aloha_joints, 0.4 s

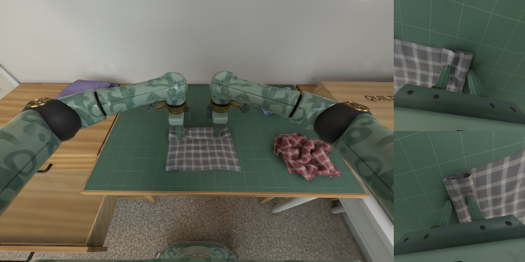R joints 84 18 -84 77 107 -105 2, 558 -77 816, 0 1 -100, -100 1 0, 38. L joints 86 17 -86 77 108 -104 3, 552 70 815, 0 0 -100, 100 -1 0, 40. Torso joints 254. Base. Head 0 52. Camera 177 0 1282, 62 0 -78, 0 -100 0
[1.498, 0.297, -1.509, 1.352, 1.891, -1.810, 0.045, 0.36, 1.470, 0.310, -1.458, 1.343, 1.868, -1.836, 0.039, 0.34, 0.254, 0.000, 0.000, 0.000, 0.002, 0.901]

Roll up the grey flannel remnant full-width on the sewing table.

[1.492, 0.296, -1.510, 1.351, 1.878, -1.801, 0.041, 0.28, 1.468, 0.307, -1.457, 1.337, 1.865, -1.834, 0.034, 0.31, 0.253, 0.000, 0.000, 0.000, 0.002, 0.902]
